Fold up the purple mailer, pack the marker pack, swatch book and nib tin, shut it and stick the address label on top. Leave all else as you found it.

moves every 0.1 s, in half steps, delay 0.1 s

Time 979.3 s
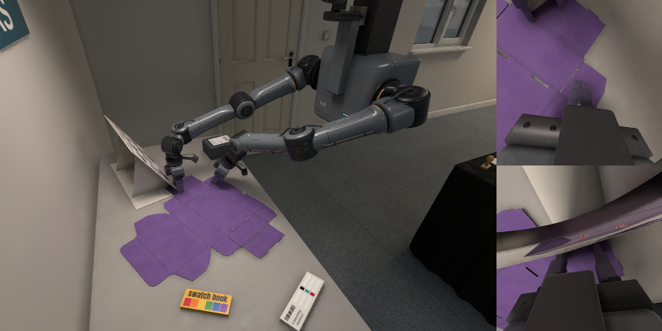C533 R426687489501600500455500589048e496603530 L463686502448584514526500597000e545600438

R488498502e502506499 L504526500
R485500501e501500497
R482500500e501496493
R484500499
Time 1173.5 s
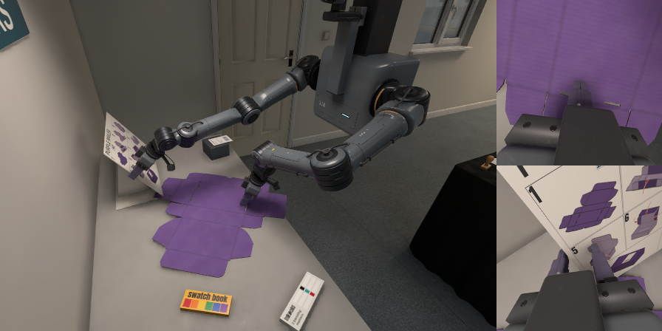C533 R390652468431572501502500600042e502605520 L498687464460592504513501599000e558598398

R505506509
L524526515
L524526515
R502504508 L524526515
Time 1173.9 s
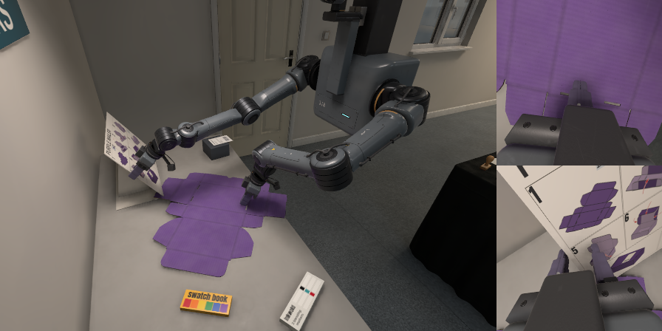C533 R390652468431572501502500600042e502606520 L498687465460592504514501599000e558598399

hold
L525526514
R503506510500502500500
L524526515
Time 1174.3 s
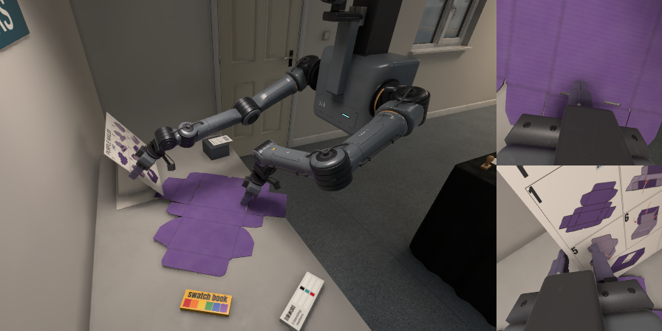C533 R390652468431572502502500600042e502606520 L499687465460592504514501599000e558598399

hold
R503504510 L524526515
hold
R503504510 L524526515
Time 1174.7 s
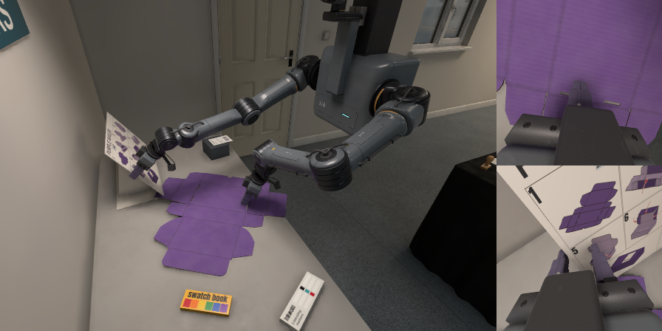C533 R390652468431572502503500600042e502606520 L499687466460592504513501599000e558598399

hold
L524526515503500494500
hold
hold
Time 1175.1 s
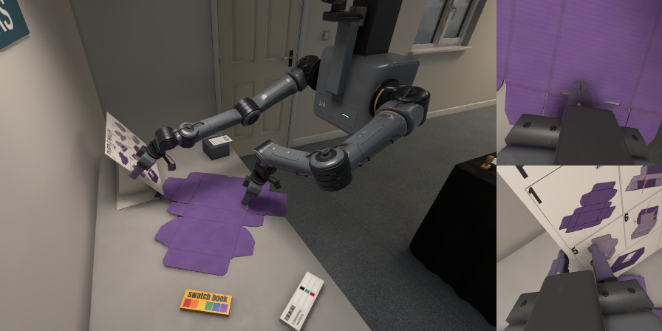C533 R390652468431572502503500600042e502607521 L499687466460592505513501599000e558598399

hold
R502506508500502500500
R500504509
hold
hold
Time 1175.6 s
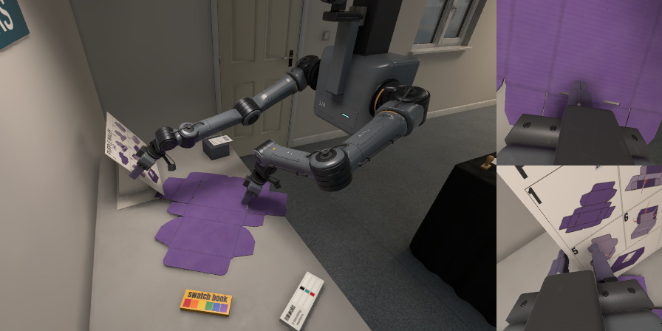C533 R390652468431572502504500600042e502607520 L499687467460592505513500599000e558599399

hold
R498504510
hold
R499504512500502500500
hold
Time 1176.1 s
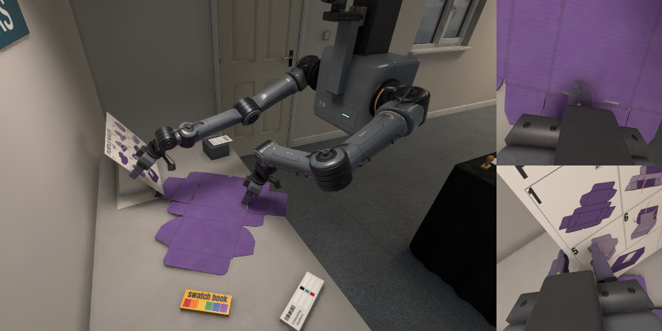C533 R390652468431572503504500600042e502606520 L500687467460592505513500599000e558599399

R499506512
R498506510
hold
hold
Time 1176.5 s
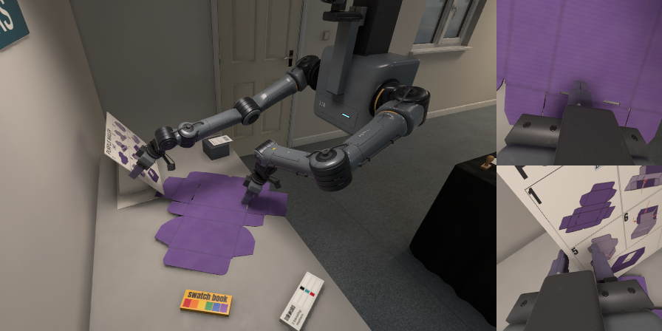C533 R390652469431572503504500600042e502606520 L500687467460592505513500599000e558599399

R499506512
R499506512500502500500
R498506513
hold
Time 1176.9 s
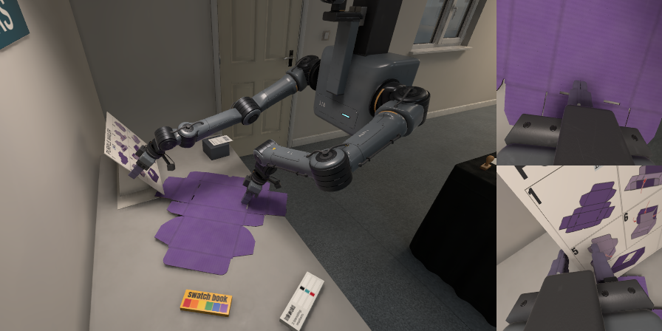C533 R390651469431572503505500600042e502605520 L499687467460592505513500599000e558599399

hold
R498506513
R498506513500502500500
hold
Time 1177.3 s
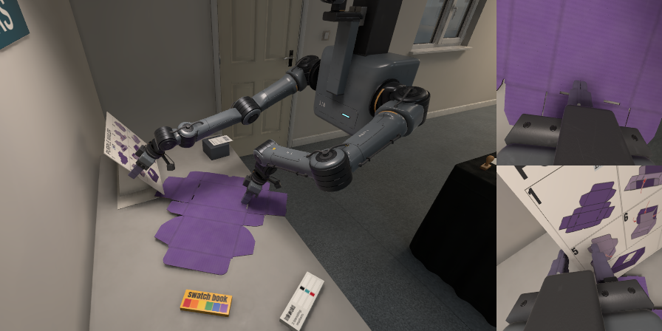C533 R390651469431572504505500600042e502605520 L499687467460592505513500599000e558599399

R498506513
hold
R498506513
hold
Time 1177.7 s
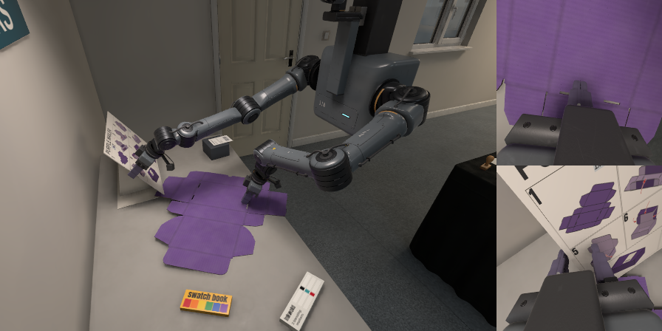C533 R389651469431572504506500600042e501604519 L500687467460592505513500599000e558599399

hold
hold
hold
R498506510500502500500
R497506511
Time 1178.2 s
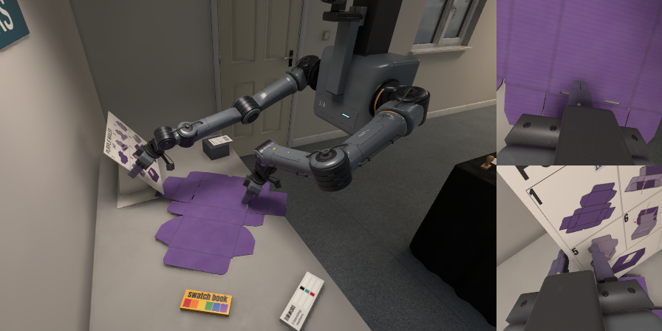C533 R389651469431572504506500600042e501604519 L500687467460592505513500599000e558599399

hold
hold
R499508512
hold
